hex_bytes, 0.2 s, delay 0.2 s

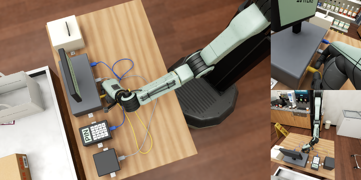R -151 1382 334, -31 94 -12, -36 0 93, 1, tips 19 42 129, 24 69 132, 8 54 76, -14 52 67. Base. Camera 1423, 0 97 25, 100 0 0

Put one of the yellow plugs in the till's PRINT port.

800800800800800800E0F81C7E87FF8008237FF8007EF84C8017EB83E7FB8007FE
